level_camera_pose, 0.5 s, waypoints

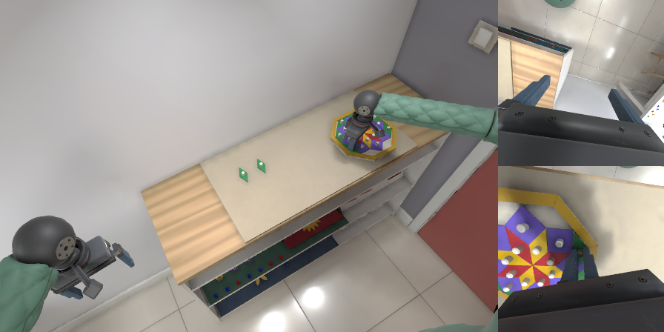R 327 946 742, -5 100 -6, -67 -7 -74, 11. L -375 666 186, 0 100 0, -83 0 -55, 110. Base. Camera 990, -6 82 57, 100 8 0
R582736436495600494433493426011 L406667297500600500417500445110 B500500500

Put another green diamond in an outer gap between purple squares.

R582737436500600500433500426000 L406667296
